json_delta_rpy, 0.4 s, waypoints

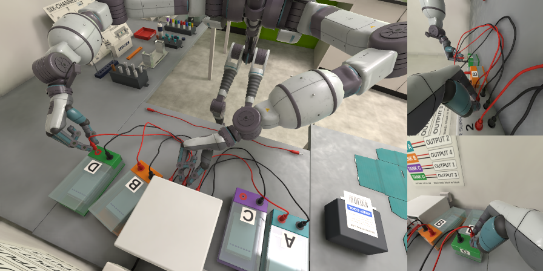R 948 -346 115, 3 59 -81, 100 -1 3, 0, tips 21 44 153, 24 71 155, 9 55 79. L 931 -16 76, 80 -7 -60, 1 100 -9, 0, tips 21 -45 153, 24 -71 155, 9 -56 79. Base. Camera 1173 101 632, -60 -17 -78, -33 94 4

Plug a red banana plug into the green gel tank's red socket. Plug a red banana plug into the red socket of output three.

{"right": {"position": {"x": 0.5, "y": -0.1, "z": -2.7}, "thumb": {"thumb_x": 1.6, "thumb_y": 6.9, "thumb_z": -2.0}, "index": {"index_x": 0.3, "index_y": -6.6, "index_z": -2.3}, "middle": {"middle_x": 0.0, "middle_y": -0.2, "middle_z": -0.1}}, "left": {"position": {"x": 1.2, "y": 0.4, "z": 0.2}, "rotation": {"roll": 0.0, "pitch": 0.0, "yaw": 0.5}, "thumb": {"thumb_x": 1.6, "thumb_y": -13.0, "thumb_z": -4.0}, "index": {"index_x": 2.0, "index_y": 13.8, "index_z": -4.9}, "middle": {"middle_x": 0.0, "middle_y": 0.0, "middle_z": -0.1}}, "base": {"forward": -0.1, "left": 0.0, "turn_left": 0.0}}
